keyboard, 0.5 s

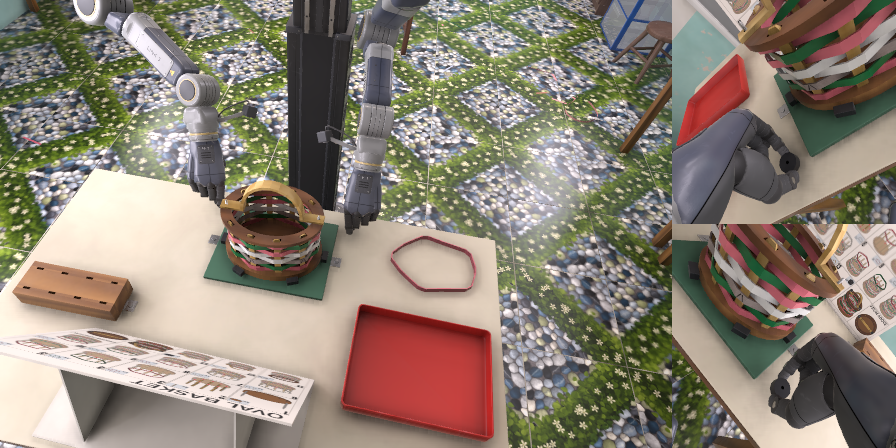R -208 777 698, 0 100 0, 19 0 -98, 9, tips 16 30 124, 16 64 125, 7 45 62, -11 43 55, -22 42 51. L 93 791 650, 0 100 0, 16 0 99, 9, tips 15 -30 124, 15 -64 125, 6 -45 63, -10 -43 56, -22 -42 51. Base. Camera 813, 6 77 63, 100 -7 0

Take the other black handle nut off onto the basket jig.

R> f18 s1 thumb -1 -14 3 index -2 14 4 L> a1 f4 z6 thumb -1 14 3 index -2 -15 3
